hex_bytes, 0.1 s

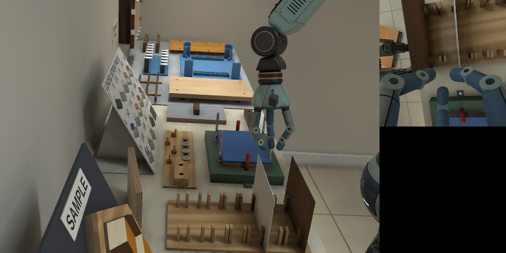R 236 495 1069, 10 95 -29, -80 26 54, 23, tips 0 -20 146, 17 10 146, -17 10 146. Base. Camera 671, 3 40 92, 100 -7 0

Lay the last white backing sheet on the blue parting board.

90D7DF81E77673A636D57800800800800800800800800800800800800
